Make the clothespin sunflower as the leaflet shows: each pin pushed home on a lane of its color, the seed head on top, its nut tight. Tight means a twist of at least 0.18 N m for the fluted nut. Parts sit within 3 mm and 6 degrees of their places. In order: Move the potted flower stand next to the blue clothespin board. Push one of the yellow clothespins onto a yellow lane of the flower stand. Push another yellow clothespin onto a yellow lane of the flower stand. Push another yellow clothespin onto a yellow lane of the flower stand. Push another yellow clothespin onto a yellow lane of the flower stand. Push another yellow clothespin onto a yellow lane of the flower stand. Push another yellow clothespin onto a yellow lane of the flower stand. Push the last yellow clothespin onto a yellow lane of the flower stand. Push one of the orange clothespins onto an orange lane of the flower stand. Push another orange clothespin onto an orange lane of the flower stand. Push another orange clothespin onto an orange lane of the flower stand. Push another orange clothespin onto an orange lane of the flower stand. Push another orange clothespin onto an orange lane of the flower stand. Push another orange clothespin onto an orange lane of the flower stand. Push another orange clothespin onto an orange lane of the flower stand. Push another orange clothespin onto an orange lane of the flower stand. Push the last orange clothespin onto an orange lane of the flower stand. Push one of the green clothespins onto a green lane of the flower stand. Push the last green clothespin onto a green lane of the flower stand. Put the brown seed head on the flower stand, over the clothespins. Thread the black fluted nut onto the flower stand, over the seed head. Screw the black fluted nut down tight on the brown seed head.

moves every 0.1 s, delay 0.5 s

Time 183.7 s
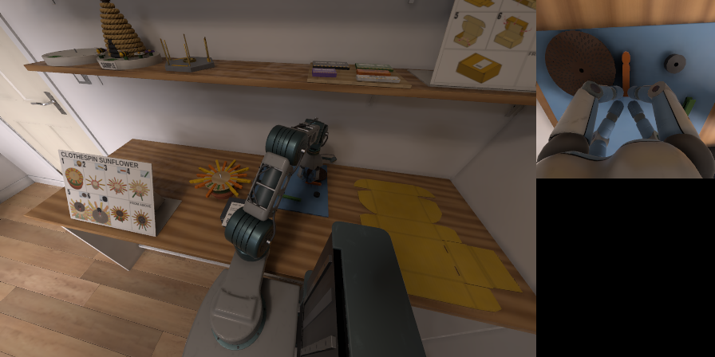C544 R549657415500600500414500449018t500482658i518500658m500519657r482500658e512569357 E422544

hold
Rt500505500i494500500m500495500r505500500
hold
Rt500505500r505500500
Rt500505500i494500500m500495500r505500500
Rt500501500i499500499m500495500r505500500
Ri499500499m500495500r505500500
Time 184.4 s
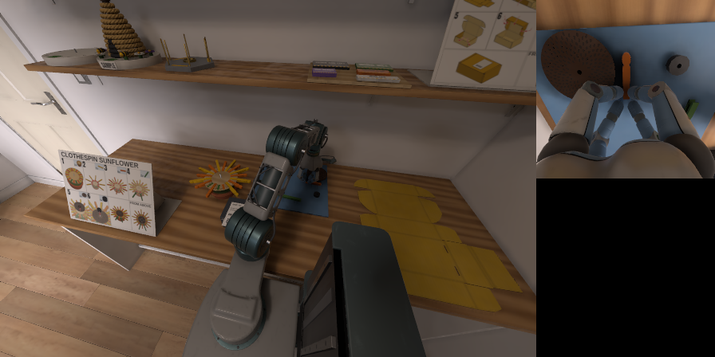C544 R549658415500600500414500449018t500482658i518500658m500519657r482500658e512570357 E422544

Rm500495500r506500500
Rm500494499r506500499
Rt500505498i494500497m500495497r506500496
Rt500508496i489500495m500490494r510500493
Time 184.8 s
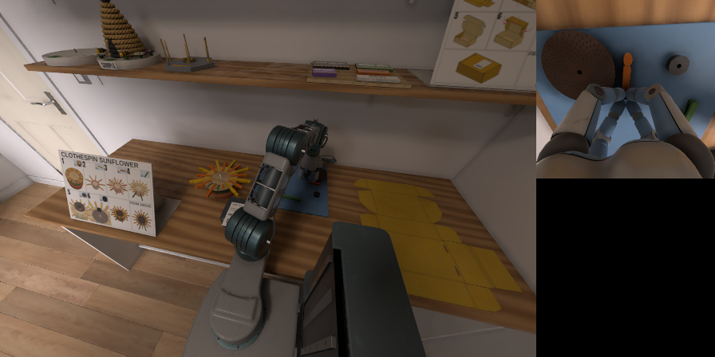C544 R549658415500600500414500449008t500486658i513500658m500514657r487500658e512570357 E422544

Rt500507497i490500496m500492495r509500494
Ri490500495m500491495r509500495
Rr509500495
Rt500508496i489500494r510500494
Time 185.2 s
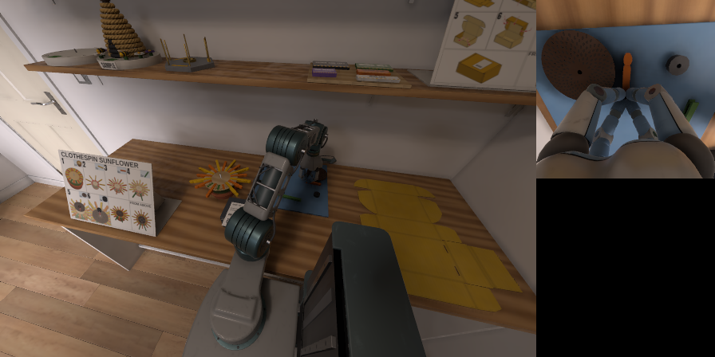C544 R549658415500600500414500449006t500486658i514500658m500511659r490500659e512570357 E422544

Rm500490494
R499500499i488500494r511500494
R496500499
R493500498
R490500497
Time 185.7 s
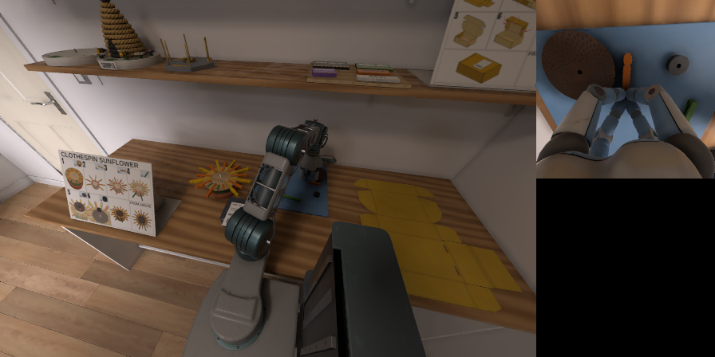C544 R549658415500600500414500449005t500486658i513500658m500510658r490500658e512570357 E422544

R489500496t500509496i487500493m500489494
R488501496
R489501496r512500494
R491500497t500509495i486500492m500488493r513500493
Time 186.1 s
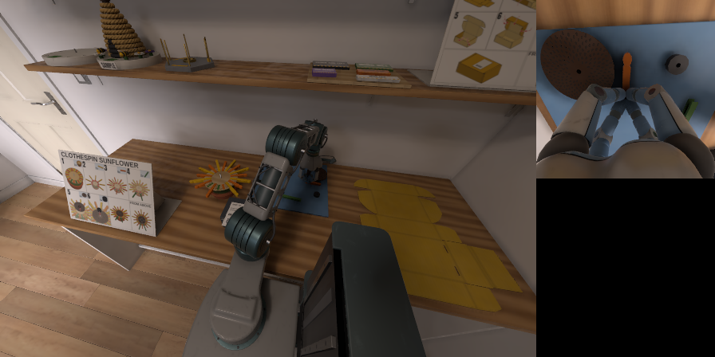C544 R548658415500600500414500449004t500487658i513500658m500510657r490500657e512569357 E422544

R494500498t500510495
hold
hold
hold
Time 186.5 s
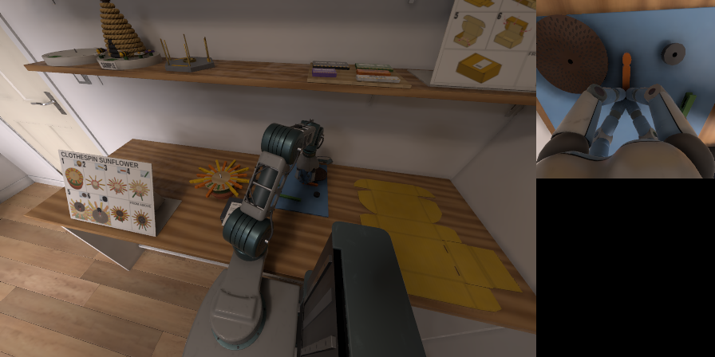C544 R544658414500600500414500449004t500487658i513500658m500510657r490500657e508567356 E422544

Rt500508495i487500493m500490494r511500493
R500498500t500501497i495500496m500498497r502500497
R500496500500501500500t500493499i505500498m500509499r491500499
R501494500t500490500i510500499m500513500r487500500
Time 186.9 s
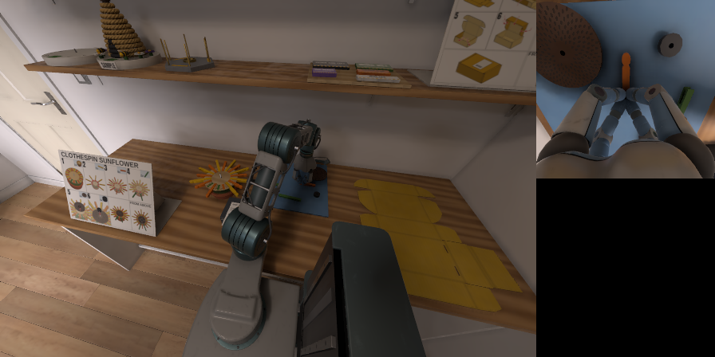C544 R541658413500600500414500449004t500487658i514500658m500510657r490500658e507566355 E422544

R506492499500501500500t500489501i511500500m500512501r488500501
R513491497t500494501i507500501
R519493495
R522497494t500501500
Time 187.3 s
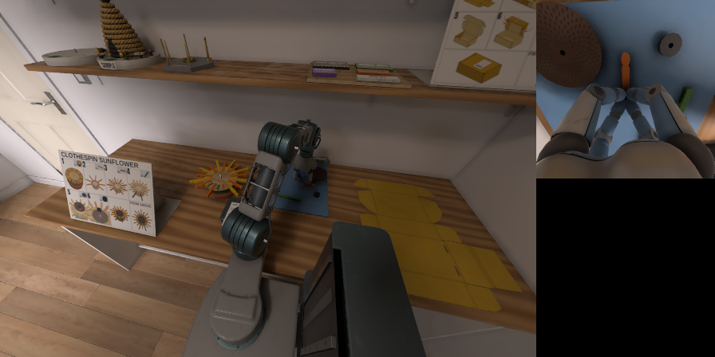C544 R541657413500600500414500450005t500486657i514500658m500511657r489500657e507566355 E422544

R518500495t500501500
R512500496
hold
R502500500
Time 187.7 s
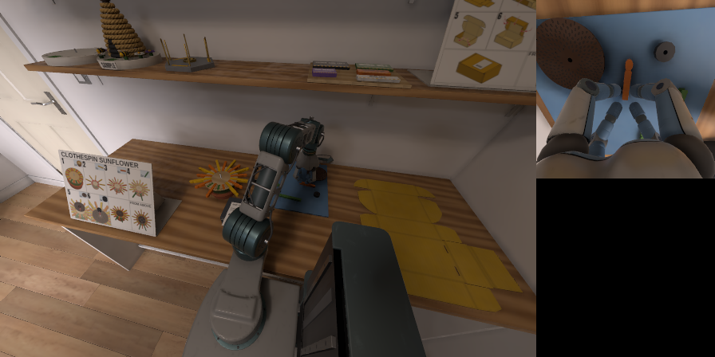C544 R545654412500600500413500451028t500476657i523500657m500523657r477500657e508566354 E422544

hold
hold
R499505498501506500500
R498510497501511500500
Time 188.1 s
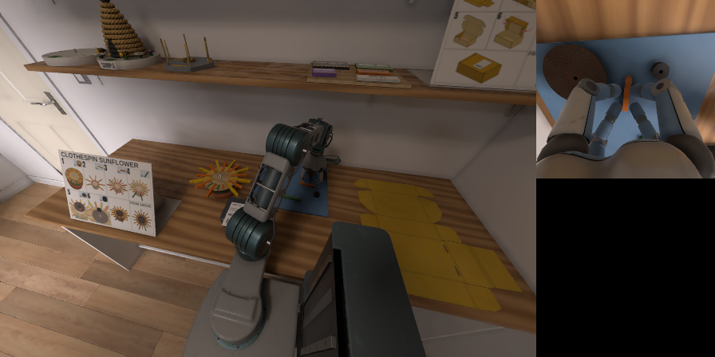C544 R552654410500600500413500451028t500477658i524500657m500524657r477500658e512567353 E422544

R498510498500508500500
R499508500
R500504500
hold
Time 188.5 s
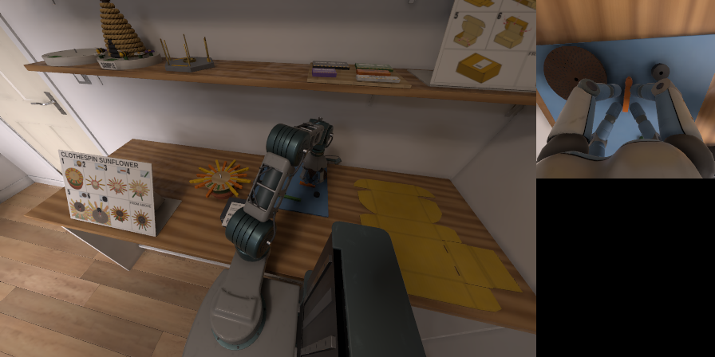C544 R552654410500600500413500452028t500477658i524500657m500524657r477500658e513567354 E422544

hold
Rt500505500i495500500m500495500r505500500
hold
Rt500505500r505500500
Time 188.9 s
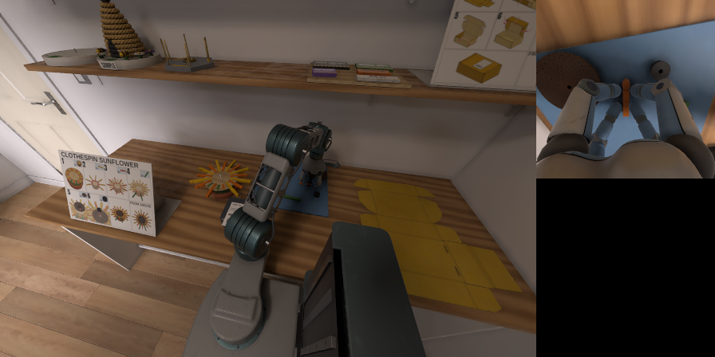C544 R551658409500600500408500460028t500477658i524500657m500524657r477500658e512567354 E422544

Rt500505500i495500500m500495500r506500500
Rt500505500i495500500m500495500r505500500
Rt500505500m500495500r506500500
Rt500505500i495500500m500495500r506500500
Rt500505500i495500500m500495500r506500500
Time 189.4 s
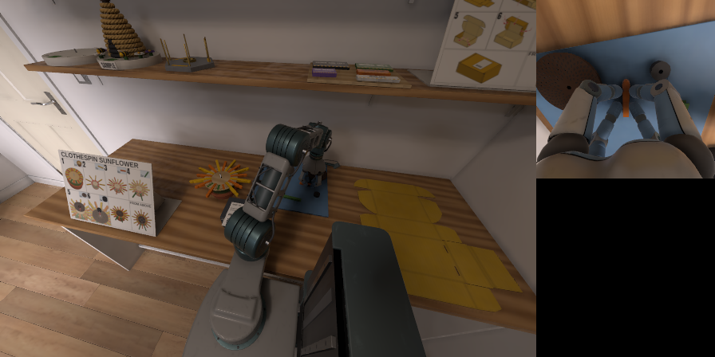C544 R551658409500600500408500460022t500480658i521500657m500521657r480500658e512567354 E422544

Rt500505500i495500500m500499500r501500500
Rt500506499i495500500m500500499
Rt500506499i494500500
Rt500506497i493500496m500491496r510500496
